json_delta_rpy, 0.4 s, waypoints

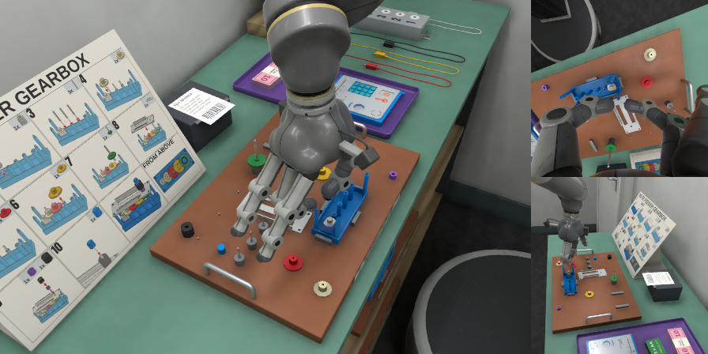R 363 471 105, -8 -4 -100, 17 98 -5, 14, tips 0 -20 157, 30 123 158, 0 17 160, -30 124 157. Camera 82 857 624, 51 -50 -70, -73 -68 -5

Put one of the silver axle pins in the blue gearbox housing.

{"arm": {"position": {"x": 19.4, "y": 41.9, "z": -3.7}, "rotation": {"roll": 4.6, "pitch": 10.4, "yaw": -27.0}, "grip": 0.05, "thumb": {"thumb_x": 0.0, "thumb_y": 2.1, "thumb_z": -1.1}, "index": {"index_x": 0.0, "index_y": -0.7, "index_z": 1.3}, "middle": {"middle_x": 0.0, "middle_y": -2.9, "middle_z": -0.5}, "ring": {"ring_x": 0.0, "ring_y": -2.7, "ring_z": 1.7}}}
